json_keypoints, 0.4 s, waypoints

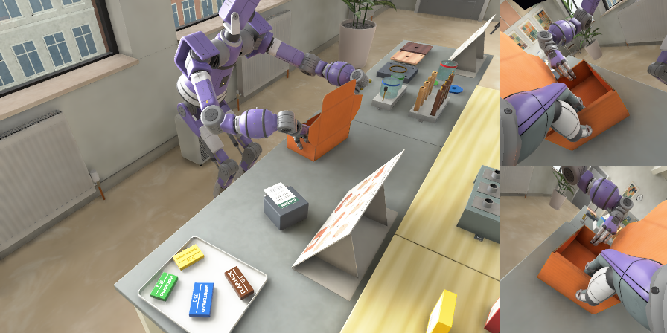R 579 -86 52, 5 12 -99, 8 99 13, 8, tips 15 36 124, 24 59 126, 6 59 126, -10 40 58. L 598 163 55, 0 -13 -99, 9 99 -12, 7, tips 15 -33 124, 24 -55 126, 6 -55 126, -10 -41 63. Base. Camera 1231 -1148 925, -53 58 -62, 76 65 -3
{"right": {"points": [573.4, -100.6, 171.1, 578.0, -99.2, 50.4, 580.1, -72.0, 54.0], "thumb": [15.1, 36.3, 124.3], "index": [24.1, 58.9, 125.6], "middle": [6.3, 58.8, 125.6], "ring": [-9.8, 40.2, 57.8]}, "left": {"points": [598.2, 177.9, 173.6, 599.0, 176.4, 52.8, 596.6, 149.5, 56.2], "thumb": [14.7, -32.6, 124.2], "index": [24.2, -54.6, 125.8], "middle": [6.1, -54.9, 125.7], "ring": [-9.6, -40.9, 63.1]}, "base": [0.0, 0.0, 0.000]}

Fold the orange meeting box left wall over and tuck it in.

{"right": {"points": [576.2, -100.9, 168.4, 576.5, -99.3, 47.8, 578.6, -74.7, 50.7], "thumb": [14.7, 38.5, 123.8], "index": [23.5, 56.6, 124.8], "middle": [6.2, 57.3, 124.8], "ring": [-9.9, 40.7, 63.2]}, "left": {"points": [599.7, 178.2, 169.7, 599.3, 175.1, 49.1, 597.3, 152.0, 52.0], "thumb": [15.2, -35.2, 124.1], "index": [23.9, -53.3, 125.4], "middle": [6.0, -53.3, 125.0], "ring": [-9.6, -40.8, 64.2]}, "base": [0.0, -0.1, 0.000]}
